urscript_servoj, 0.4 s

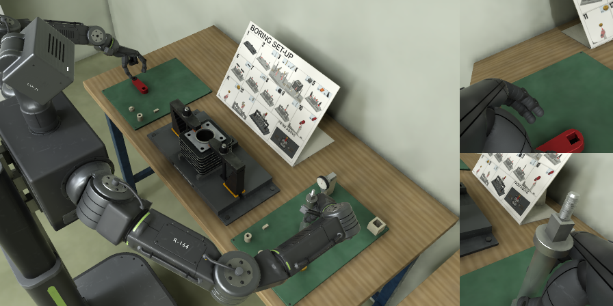R joints 53 65 -54 69 116 -67 -33, 534 -386 99, -20 35 -91, 86 51 1, 25, tips 12 20 104, 20 57 105, 5 58 106, -9 34 55, -18 33 49. L joints 102 87 -126 92 118 -28 -7, 480 445 70, 1 -37 -93, -100 -2 0, 41, tips 13 -12 104, 20 -66 105, 5 -66 105, -8 -34 56, -18 -33 50. Torso joints 707. Base. Camera -61 -804 1162, 40 51 -76, 79 -61 0
servoj([0.9254, 1.1356, -0.9438, 1.2067, 2.0241, -1.1609, -0.5791]) # right
rq_move(176) # right
set_thumb([0.012, 0.020, 0.104]) # right
set_index([0.020, 0.057, 0.105]) # right
set_middle([0.005, 0.058, 0.106]) # right
set_ring([-0.009, 0.034, 0.055]) # right
set_little([-0.018, 0.033, 0.049]) # right
servoj([1.7806, 1.5174, -2.2054, 1.6118, 2.0645, -0.4918, -0.1257]) # left
rq_move(125) # left
set_thumb([0.013, -0.012, 0.104]) # left
set_index([0.020, -0.066, 0.105]) # left
set_middle([0.005, -0.066, 0.105]) # left
set_ring([-0.008, -0.034, 0.056]) # left
set_little([-0.018, -0.033, 0.050]) # left
set_torso([0.707])
set_base([0.000, 0.000, 0.0000])

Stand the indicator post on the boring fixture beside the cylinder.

servoj([0.9263, 1.1351, -0.9435, 1.2048, 2.0238, -1.1619, -0.5803]) # right
rq_move(207) # right
set_thumb([0.012, 0.025, 0.104]) # right
set_index([0.020, 0.054, 0.106]) # right
set_middle([0.005, 0.052, 0.106]) # right
set_ring([-0.009, 0.033, 0.056]) # right
set_little([-0.018, 0.033, 0.050]) # right
rq_move(124) # left
set_index([0.020, -0.067, 0.105]) # left
set_ring([-0.008, -0.033, 0.056]) # left
set_little([-0.018, -0.033, 0.049]) # left
set_base([0.000, 0.000, -0.0001])
